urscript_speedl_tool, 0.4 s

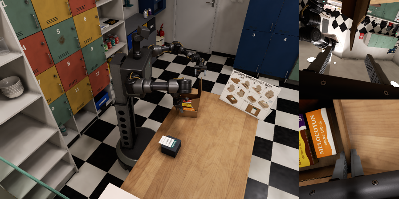R 236 1243 1321, 34 94 -7, -19 0 -98, 9. L 414 1034 1570, -19 0 -98, 98 0 -19, 70. Base. Camera 1305, -2 64 77, 100 3 0

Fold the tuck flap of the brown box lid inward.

speedl(in_tool([0.000, 0.000, 0.000, 0.00, 0.00, 0.00]), a=5) # right
rq_move(255) # right
speedl(in_tool([0.001, 0.001, 0.114, 0.00, -0.01, -0.02]), a=5) # left
rq_move(177) # left
set_base([0.000, 0.000, 0.000])
